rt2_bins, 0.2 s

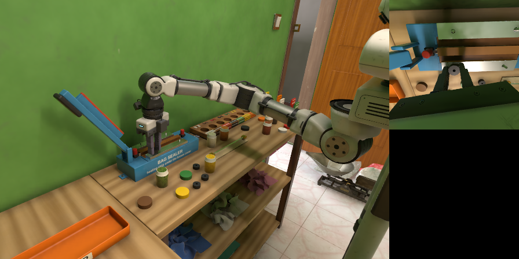R 728 303 85, 1 -1 -100, 21 -98 1, 25. Base. Camera 149 743 495, 61 -67 -42, -73 -68 4

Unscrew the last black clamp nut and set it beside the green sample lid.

0 128 128 128 127 129 192 207 128 128 128
